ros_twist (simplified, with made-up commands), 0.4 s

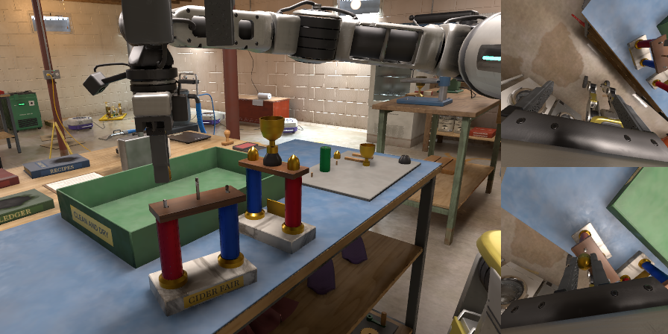R 555 23 1076, 0 0 -100, 34 -94 0, 23. L 396 289 1262, 0 0 -100, 0 -100 0, 110. Base. Camera 316 516 1245, 19 -93 -30, -98 -19 -3

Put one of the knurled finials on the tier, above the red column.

right_twist: {linear: {x: 0.002, y: -0.001, z: -0.005}, angular: {x: 0.00, y: 0.01, z: 0.01}}
right_gripper: {position: 0.013}
left_twist: {linear: {x: 0.000, y: 0.000, z: 0.000}, angular: {x: 0.00, y: 0.00, z: 0.00}}
left_gripper: {position: 0.110}
cmd_vel: {linear: {x: 0.000, y: 0.000}, angular: {z: 0.000}}
